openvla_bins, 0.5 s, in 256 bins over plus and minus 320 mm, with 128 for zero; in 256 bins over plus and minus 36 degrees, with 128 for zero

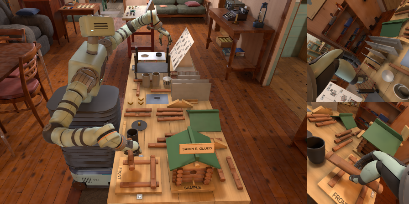R -99 223 914, -13 63 76, 98 0 17, 20, tips 12 22 105, 18 55 105, 4 55 105. L 79 -400 1442, 0 82 58, -97 -15 21, 33, tips 13 -17 105, 18 -62 105, 4 -62 105. Base. Camera 836, 0 -82 -58

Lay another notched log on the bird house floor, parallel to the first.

122 155 135 128 147 139 15 128 127 128 128 128 128 128 128 128 128 128 128 128 128 128 106 128 128 128 128 128 128 128 128 128 128 128 128
